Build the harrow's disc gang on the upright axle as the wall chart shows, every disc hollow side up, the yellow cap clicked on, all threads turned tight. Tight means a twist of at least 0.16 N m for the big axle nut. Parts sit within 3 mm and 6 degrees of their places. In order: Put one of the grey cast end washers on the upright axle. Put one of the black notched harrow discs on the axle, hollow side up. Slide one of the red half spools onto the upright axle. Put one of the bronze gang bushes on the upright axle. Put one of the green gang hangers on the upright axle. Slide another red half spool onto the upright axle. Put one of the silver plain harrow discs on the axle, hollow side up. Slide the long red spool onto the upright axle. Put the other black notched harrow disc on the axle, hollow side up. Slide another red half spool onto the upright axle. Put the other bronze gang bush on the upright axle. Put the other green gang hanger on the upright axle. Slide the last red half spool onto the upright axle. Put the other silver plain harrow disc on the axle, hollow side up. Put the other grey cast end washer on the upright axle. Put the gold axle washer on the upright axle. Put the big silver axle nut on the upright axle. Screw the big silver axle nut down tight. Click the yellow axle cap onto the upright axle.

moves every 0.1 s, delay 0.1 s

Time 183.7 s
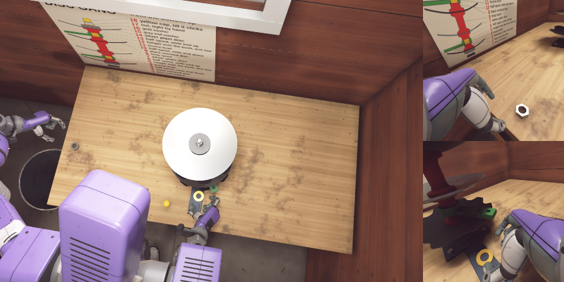C575 R495823277469574560589500545038t515511614i515583615m506544575r490540566e512777166 L353818342534591475440500420030t515485625i515422625m506457575r490459566e344744276

R503492492499502500500t500504497i500497499e513494498
R505484483497504499500t501510499i501489498m500500498r500500498e504489489
R503489483495508498500t501503495i501497494m499500500r501500500e488496489
R498501489493511497500t501506500i501493498m500500499r500500499e473507497
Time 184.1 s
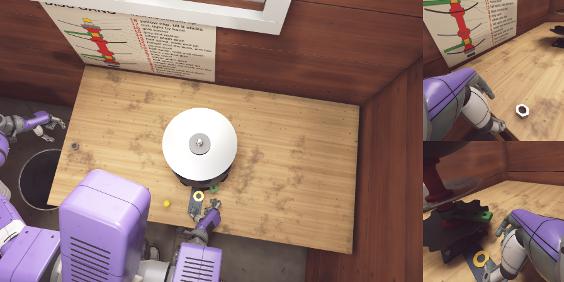C575 R496819273472575559591501542032t515515611i515579614m506544574r490540566e517774165 L353818343534591475440500420030t515485625i515422625m506457575r490459566e344744276

R495506494493510497500t499495498i499505498m500500501r500500501e474511504
R495506498495508498500t499500500i500499498e484509507
R498504499497504499500t500508497i501492495m500500498r500500498
Rt501499499i500501500m500499500r500500501
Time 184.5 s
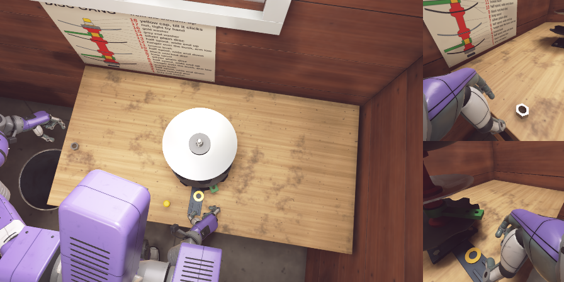C575 R495821269484582556596500528029t515516609i516576609m506544574r490540566e508778166 L353818343534591475440500420030t515485625i515422625m506457575r490459566e344744276

Rt501497498i500504500m500500501r500500501
Rm500500501
R499500501
R498503507
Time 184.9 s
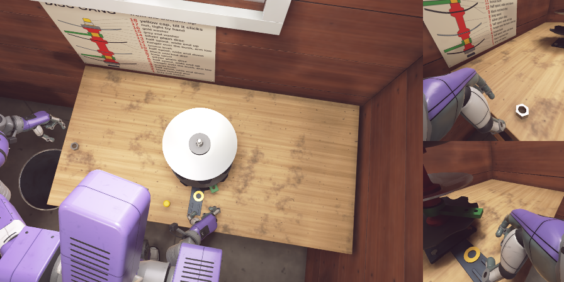C575 R495821269484582555596500528030t516516607i516578608m506543574r490540566e508778166 L353818342534591475440500420030t515485625i515422625m506457575r490459566e344744276

R496508514
R494513522500501500500
R492516527
R492518525e491516525
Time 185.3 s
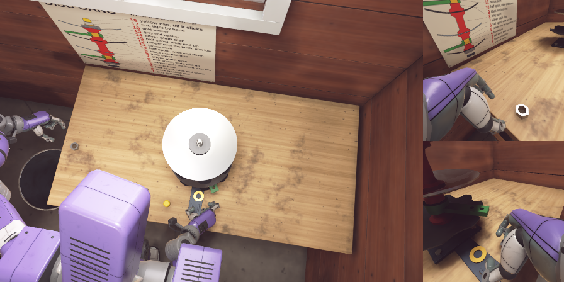C575 R493825277484582555596500527031t516515607i516578608m506544574r490540566e503784174 L353818342534591475440500420030t515485625i515422625m506457575r490459566e344744276

R494519519e496512520
R497518512e503507515
R498515507t500502500i500498500e505504511
R500510503t500505499i500495500
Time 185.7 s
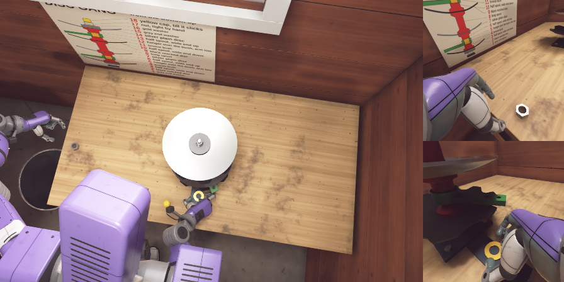C575 R491832284484582555596500527031t516515607i516578608m506544574r490540566e502788181 L353818343534591475440500420030t515485625i515422625m506457575r490459566e343744276

R500505501
Rt501505500i501495500r500500501
Rt501504500i501495500
Ri501495500
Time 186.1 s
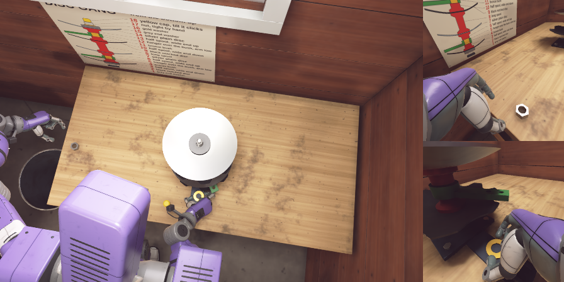C575 R491834285484582555596500527023t516521607i517573608m506544574r490540565e503788182 L353818342534591475440500420030t515485625i515422625m506457575r490459566e344744276

Ri500495500
Rt499498499i500499499
Rt499501499i500497498m500500498r500500499
Rm500500497r500500497
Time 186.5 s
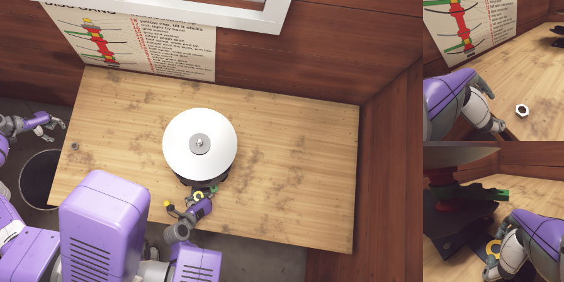C575 R491834285484582555596500527021t517521606i517570608m506544574r490540565e503788182 L353818342534591475440500420030t515485625i515422625m506457575r490459566e344744276

Rt500504499i500496499m500500497
Rm500500497r500500497
Rm500500497r500500497
Rt500503499m500500497
Rm500500497r500501498
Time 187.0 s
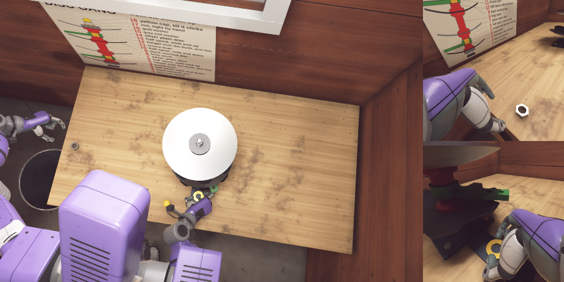C575 R491835285484582555596500527021t517522607i517570607m506544568r490541559e503788182 L353818342534591475440500420030t515485625i515422625m506457575r490459566e343744276

hold
R499498500m500500497r500501498
R499495500
R500492500m500501498r500501499
R500491498t500501499i501497499m500501500r500500501
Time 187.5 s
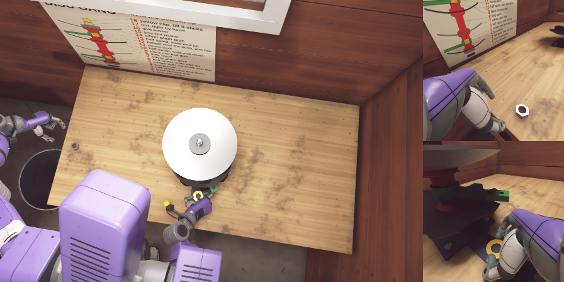C575 R491834285484582555596500527020t517522607i517570608m506544565r490542558e503788182 L353818343534591475440500420030t515485625i515422625m506457575r490459566e343744276

R500490494m500500502
R500489489r500499502
R507487483500497500500
R517485481500494500500e531484480
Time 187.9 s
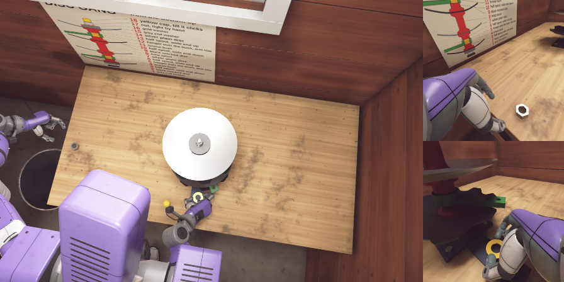C575 R491829281484582555596501528021t517522607i517570608m506544567r490541559e505785177 L353818343534591475440500420030t515485625i515422625m506457575r490459566e343744276

R532490491500490500500e550481489
R545497503500486500500e565477500
R553499510501483500500e573469507
R553498512500483500500e570462511
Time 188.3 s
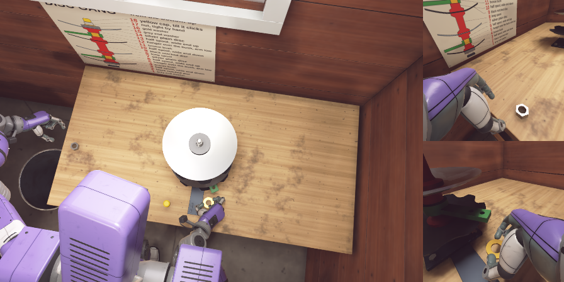C575 R503825278476582552591500541020t517522606i517570608m506544567r490541559e523779174 L353818342534591475440500420030t515485625i515422625m506457575r490459566e344744276

R552493514500484500500e565457517
R548487518500485500500i500496499m500500501r500500501e559453522
R541478522500487500500i500497499e550452528
R534469526500490499500e542453531
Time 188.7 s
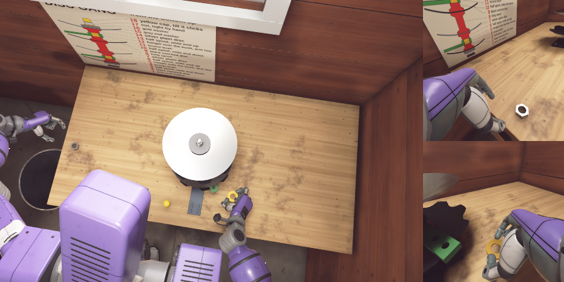C575 R525822284464582545578500562020t517522606i517570608m506544567r490541560e552760182 L353818342534591475440500420030t515485625i515422625m506457575r490459566e343744276

R523463528500493499500e533457532
R513460529500495500500
R506456530500497500500
R501456529
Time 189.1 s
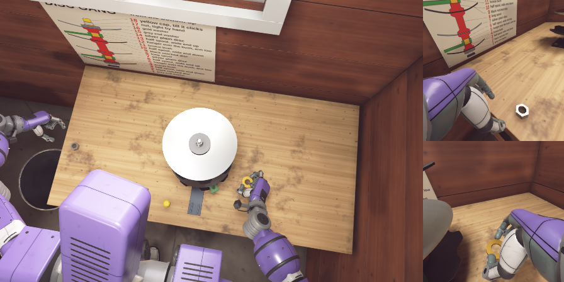C575 R535807296459582540570500572021t517522606i517570608m506544568r490541560e567741195 L353818343534591475440500420030t515485625i515422625m506457575r490459566e343744276

R498455527500499500500
R498455526
R498453525500497500500i500496499
R498453521500495500500t500502499r500500499
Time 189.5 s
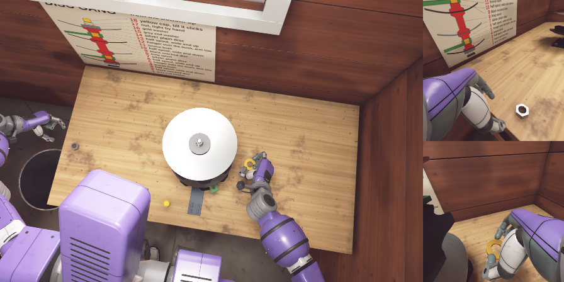C575 R535787309458582540569500573021t517522606i517570608m506544568r490541560e571734205 L353818342534591475440500420030t515485625i515422625m506457575r490459566e343744276

R499449517500493500500m500500499
R499450511500490500500t500503499i501495498m500500498r500501498
R501450504500487500500t499503499
R503454497500484500500m500500498r500501498
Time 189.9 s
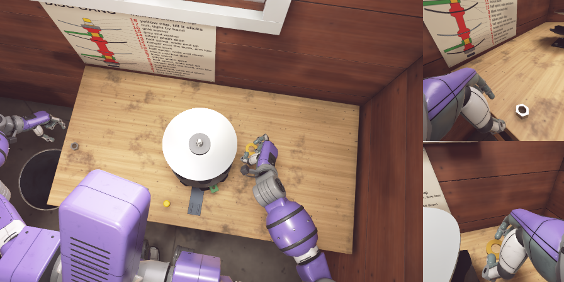C575 R535766316455582535561500580020t517522607i517570608m506544567r490541559e572730210 L353818343534591475440500420030t515485625i515422625m506457575r490459566e343744276

R502457492500482501500
R498461489500481501500
R489467491501482501500
R480473494501482501500e499539518
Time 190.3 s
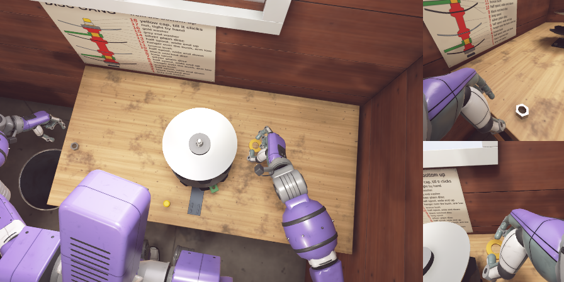C575 R534745312447582520536500593020t516522607i517570608m506544565r490542557e573716207 L353818342534591475440500420030t515485625i515422625m506457575r490459566e343744276

R470484498500484500500t500502499e497550531
R464494503499488500500
R461499506499491500500
R462502506500493500500i501496499
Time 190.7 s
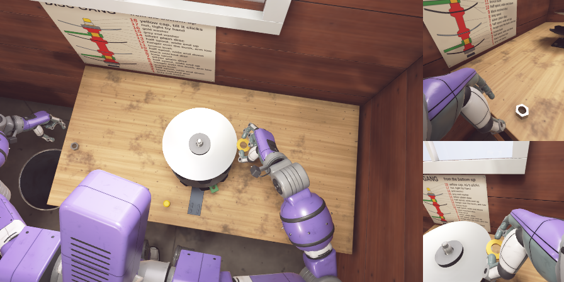C575 R523739311443582510517500599020t517522607i517570608m506544565r490542557e572731218 L353818343534591475440500420030t515485625i515422625m506457575r490459566e343744276

R463504506500494500500t500501499m500500501r500500501
R463504506500494500500i500497499
R463504506500493500500m500500502r500499502
R465504506500494500500m500500502r500499502
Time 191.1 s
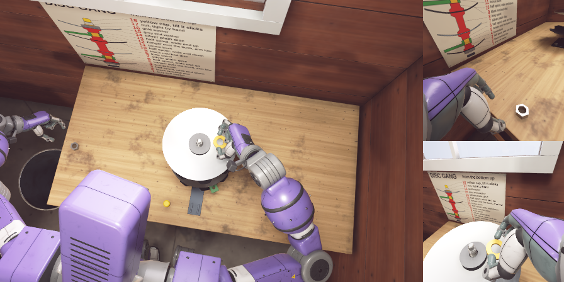C575 R506740313443582503506500600020t517522607i517570608m506544566r490542558e567739232 L353818342534591475440500420030t515485625i515422625m506457575r490459566e343744276

R473503505500496501500
R481501503501497501500
R491500501501498500500
R496500500
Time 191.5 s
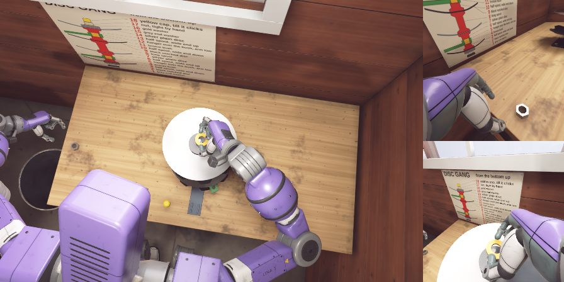C575 R494742315442582500499500600020t517522607i517570608m506544567r490541560e563743241 L353818343534591475440500420030t515485625i515422625m506457575r490459566e343744276

hold
hold
R500502500501500496500
R499504500502500491500
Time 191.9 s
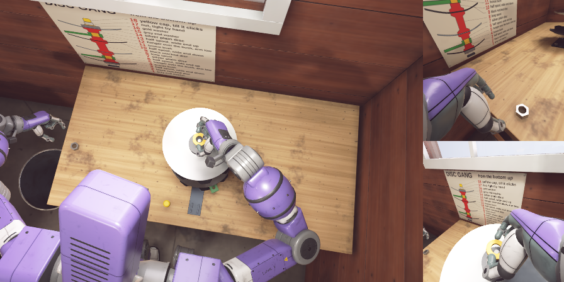C575 R493742315442582499498500600020t517522607i517570608m506544568r490541560e562744242 L353818343534591475440500420030t515485625i515422625m506457575r490459566e343744276

R498507500502500491500
R499509500502500493500
R500511499501500496500
R500512499
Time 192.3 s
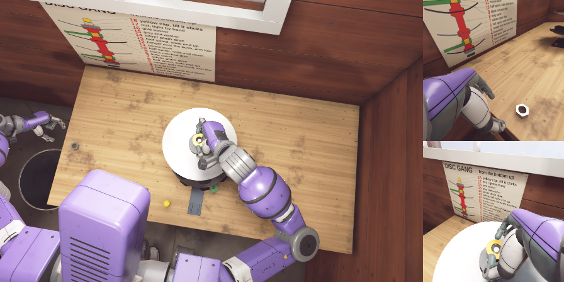C575 R493745315453588502498497600020t517522607i517570608m506544568r490541560e562743244 L353818343534591475440500420030t515485625i515422625m506457575r490459566e343744276

R500511500
R500508500
R500505500
hold
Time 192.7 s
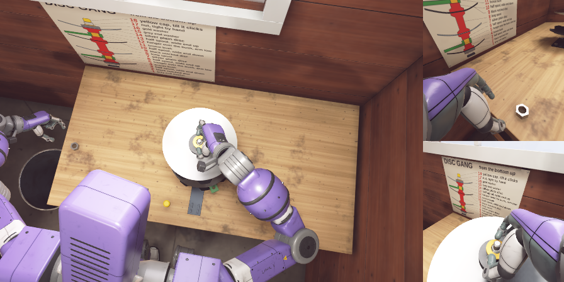C575 R493750315454589502498497600020t517522607i517570608m506544568r490541560e562745242 L353818343534591475440500420030t515485625i515422625m506457575r490459566e343744276

hold
hold
R500502500
R500505499
R500506499
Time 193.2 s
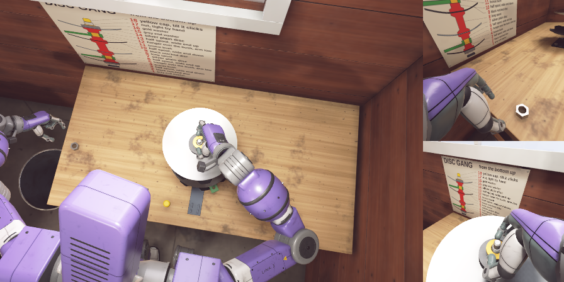C575 R493750315454589502498497600020t517522607i517570608m506544568r490541560e562745242 L353818343534591475440500420030t515485625i515422625m506457575r490459566e343744276

R501504500t499501499
R501503500t500501500i500499500
R500502500t500499500i500501500
Rt500498500i500502500
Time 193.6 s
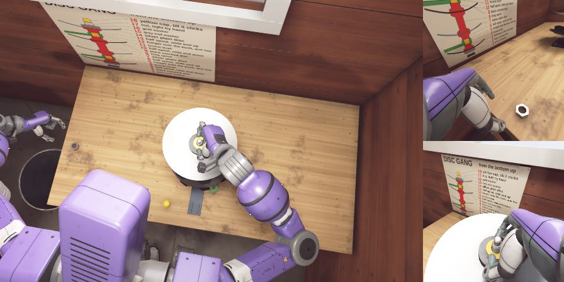C575 R493752315454589502498497600020t517522607i517570608m506544568r490541560e562746241 L353818343534591475440500420030t515485625i515422625m506457575r490459566e343744276

Rt500497500i500503500
Rt499494501i499507500m500500503r500499502
Rt499495500i499507499m500500504r500499504
Rm500500505r500499505
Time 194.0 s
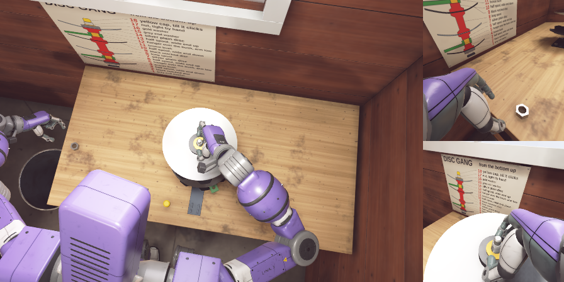C575 R493752315454589502498497600027t516517607i516575608m506544569r490541561e562746240 L353818343534591475440500420030t515485625i515422625m506457575r490459566e343744276

Rm500500504
R503497499r500500502 L504502497
R508492499m500500503r500500501 L510506493t500498499
R515486499 L516511487t500495499i500505500
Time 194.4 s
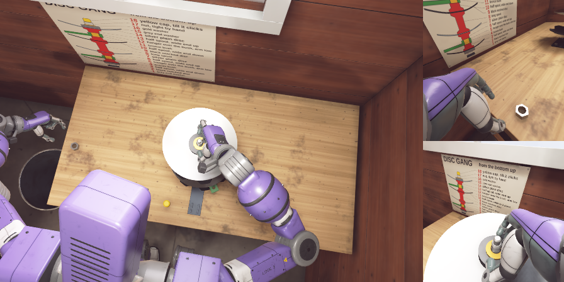C575 R493752315454589502498497600031t516515607i516579607m506544573r490540565e562745240 L354819342534591475440500420030t515485625i515422625m506457575r490459566e343744275

R522481499 L522514483
R531479499 L522517483500501500500t499500500i500501500
R538481498 L517518488t500494499i500505499m500500499r500500499
R543486496 L512518492t500499500i500503500r500501500
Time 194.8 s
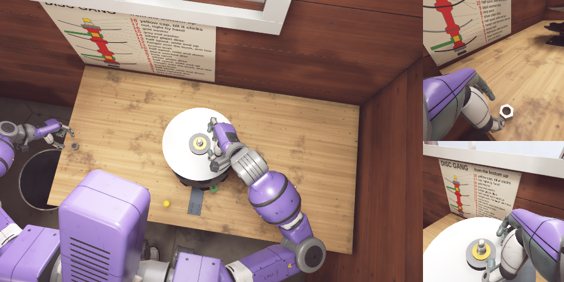C575 R505743314454589502498497600031t516515607i516579607m506544575r490540566e567739234 L363826335533591474439500421025t515481624i515425625m506457575r490459566e338745268

R546492495 L508517494t500496500i500504500
R543496494 L504511497t500498501i500503501
R537498494 Li500504500m500500501
R528500496 Lt500496500i500505500r500499500
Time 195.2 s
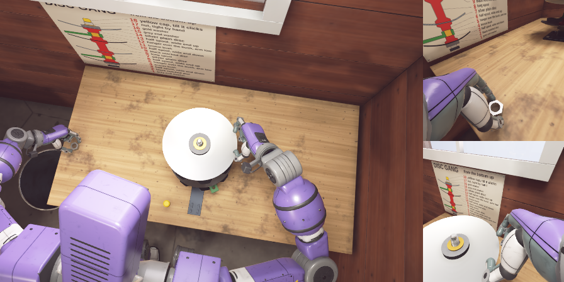C575 R522740312454589502498497600031t516515607i516579607m506544575r490540566e570734225 L366831333533591474439500421020t515478624i515429625m506457574r490460566e339747268

R520500498 Lt500495500i500506500
R511500499 L500502500t500495500i500505500
Lt499495500i500505500
R500501500 Lt499495499i500505499
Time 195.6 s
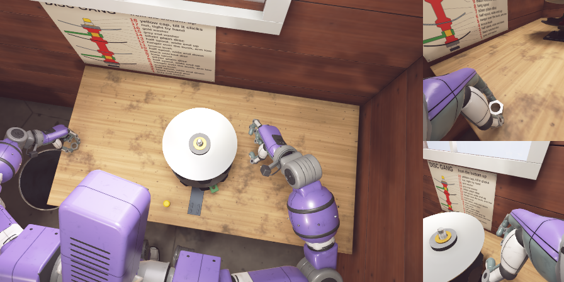C575 R531740311454589502498497600031t516515607i516579607m506544575r490540566e571731220 L366831333533591474439500421015t516476625i515434626m506457574r490459566e339747268

Lt500488497i501512497m500500497r500500498
Lt501480494i503518493r500500497
R500500500 L500497499t501479494i503520493m500500497
L499488499t501478494i504521493m500500497r500500497
L501475500t500481495i502518494m500500497r500500497
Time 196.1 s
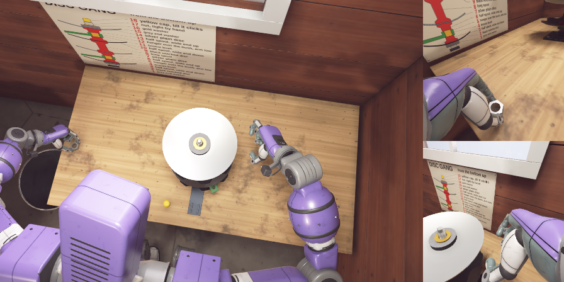C575 R531740311454589502498497600031t516515607i516579607m506544575r490540566e571731220 L366831333533591474439500421012t516474624i516436625m506457572r490459564e339747268

L505464500t500488497i501512497m500500497
L513458498500499500500i500511497m500500497r500500497e483470489
L522457496t501487497i502513496m500500497e485471490
Re501496498 L530459495500499499500t502485496i503516495m500500497r500499497
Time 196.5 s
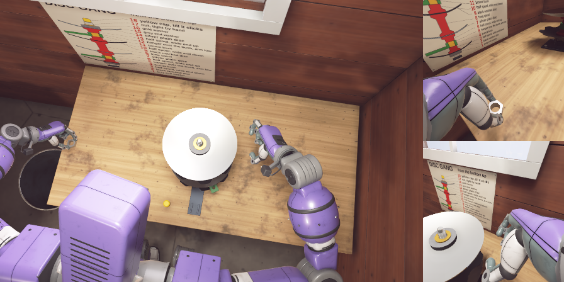C575 R531740311454589502498497600031t516515607i516579607m506544575r490540566e571731220 L369817333533591475440500420013t515474625i515435626m506456568r490459561e333737264

L535461495500499499500t502483495i503518494m500500497r500499497
L538462495499498500500t502480494i503519493m500500497
L537464495t502479494i503521493m500499498r500499498
L537464495500498499500
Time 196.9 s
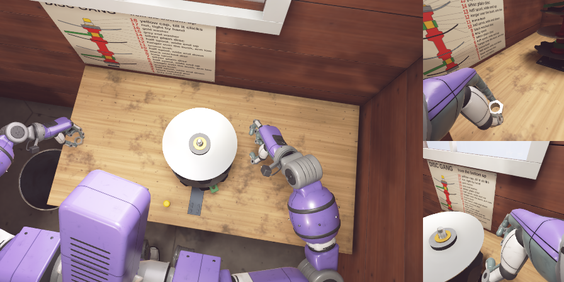C575 R531740311454589502498497600031t516515607i516579607m506544575r490540566e572730220 L383800331533591475441500419012t515474624i515436626m506456564r490458557e329729260

L538463494m500499499r500499499
L538463494500499499500
L538463495500498500500
L537464495499498500500
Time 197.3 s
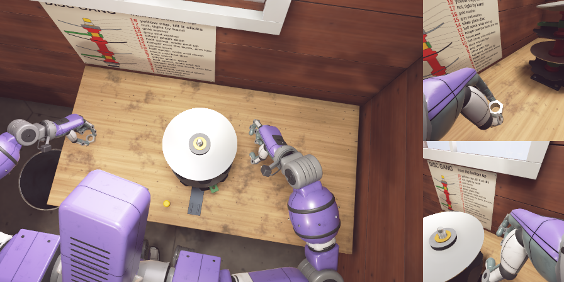C575 R531740311454589502498497600031t516515607i516579607m506544575r490540566e572730220 L400784328534591476443500418013t515474624i515436626m506455563r490457556e328725260

L538463495
L536464495500498499500e508494516
L537464494
L538463494
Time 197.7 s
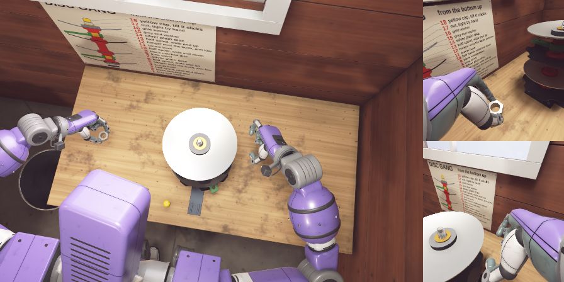C575 R531740311454589502498497600031t516515607i516579607m506544575r490540566e572730220 L416768326535591477445500416013t515474624i515436626m506455563r490457556e331723266

L538464495499498500500
L537464495
L538462494500498500500
L538465494e525488529
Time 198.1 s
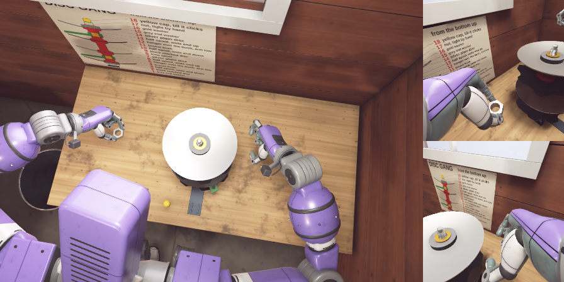C575 R531740311454589502498497600031t516515607i516579607m506544575r490540566e572730220 L435750323536591478448500415013t515474624i515436626m506455563r490457556e341720280

L539468495500499500500e526486528
L539475495500499499500e531487527
L540481494500499499500t502482495i503518494e532489525
L541488494500499500500t502484496i503516495e534490524
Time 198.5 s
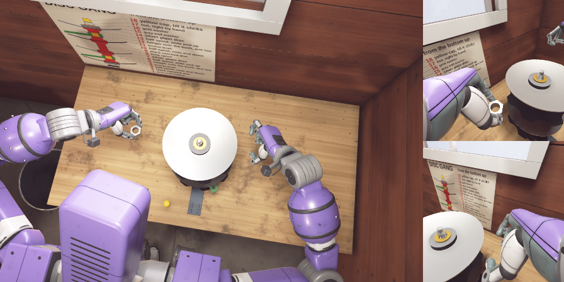C575 R531740311454589502498497600031t516515607i516579607m506544575r490540566e572730220 L450738322536591478449500414013t515474624i515436626m506455563r490457556e350716289

L540495494501499500500t501486497i502514496e535492521
L539500494t501488497i502512496e533495518
L537502494500499499500t501490498i501510497
L537503495
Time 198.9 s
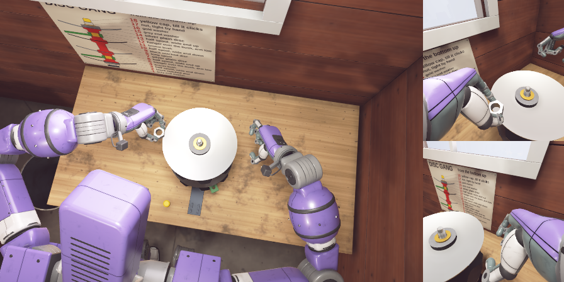C575 R531740311454589502498497600031t516515607i516579607m506544575r490540566e572730220 L469735319536591479450500413014t516474625i515436626m506455563r490457556e368712301

L537504495
L537504495
L535503495t501488497i502511497
L530503495501499500500t501489497i502510497e531496506
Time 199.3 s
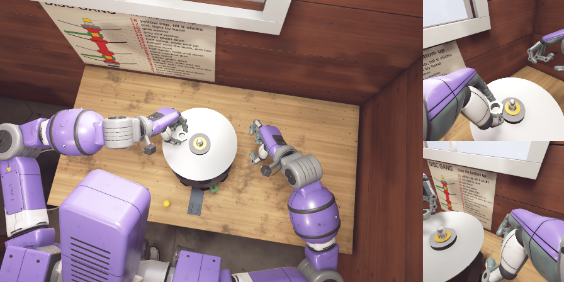C575 R531740311454589502498497600031t516515607i516579607m506544575r490540566e572730220 L486737317537590479451500413014t516474625i515436626m506455563r490457556e384712305

L522502496t501488497i502511497e521494503
L513501498t500490497
Lt500490498i501511497
L500501500
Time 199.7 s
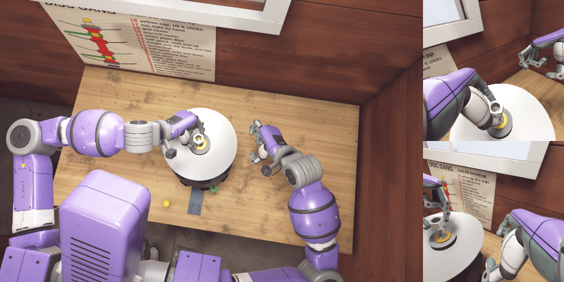C575 R531740311454589502498497600031t516515607i516579607m506544575r490540566e572730220 L494737315537591480451500413014t516474624i515436626m506455563r490457556e390710306

Lt501489498
hold
L500502500
L500507500
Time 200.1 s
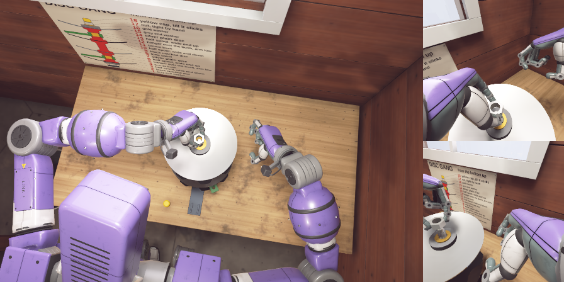C575 R531740311454589502498497600031t516515607i516579607m506544575r490540566e572730220 L494738315537591480451501413014t515474625i515436625m506455563r490457556e390711306

L500511500
L500512501
L500511500
L500509500t501490498i502510498
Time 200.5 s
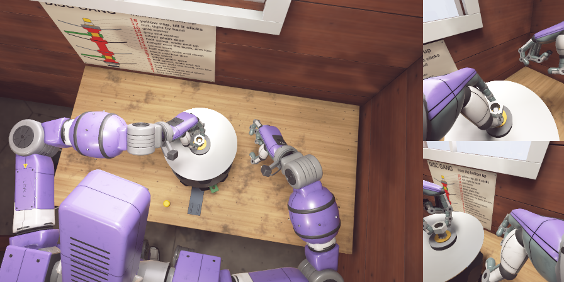C575 R531740311454589502498497600031t516515607i516579607m506544575r490540566e572730220 L494742315537591480451500413014t516474625i515436625m506455563r490457556e390713306

L500505500t501495499i501505499
L500503500t500501500i500500499
Li500499500
Lt500502500i500498500
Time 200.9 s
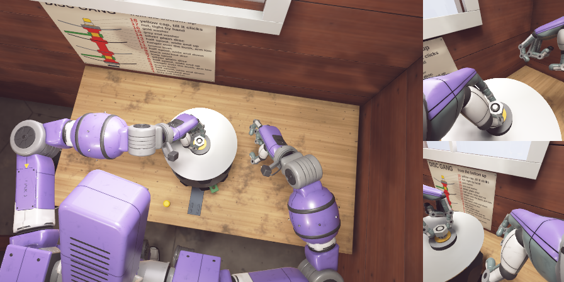C575 R531740311454589502498497600031t516515607i516579607m506544575r490540566e572730220 L494745315537591480451501413015t516476625i515435625m506455563r490457556e389715307

Lt500502500i500498500
Lt500503500i500497500
Lt500508500i500491500m500501505r500502504
Li500490500m500501506r500501505
Lm500500507r500501505
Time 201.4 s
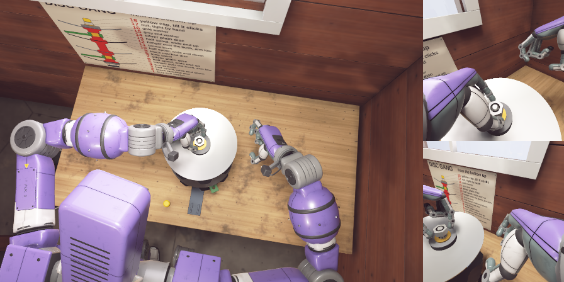C575 R531740311454589502498497600031t516515607i516579607m506544575r490540566e572730220 L494745315537591480451501413024t515481625i515428626m506456565r490458557e389715307

Lm500500506r500501506
Lt500499500i500500499m500500505r500501505
L501500500499500502500t500504500i500495500r500501504
L501499500499500505500t500510500i500489500m500500502r500500502
